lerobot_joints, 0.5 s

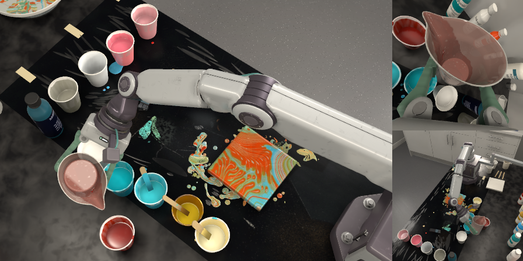R joints -13 76 45 59 55 44, 574 289 154, 11 74 -66, 88 25 42, 75. Camera 219 381 954, 26 -34 -90, -80 -61 0
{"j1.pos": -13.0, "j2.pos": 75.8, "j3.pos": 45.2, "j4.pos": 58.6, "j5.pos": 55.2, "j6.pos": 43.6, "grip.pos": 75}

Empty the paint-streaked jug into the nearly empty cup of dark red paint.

{"j1.pos": -5.0, "j2.pos": 62.1, "j3.pos": 74.0, "j4.pos": 74.9, "j5.pos": 48.5, "j6.pos": 43.9, "grip.pos": 73}
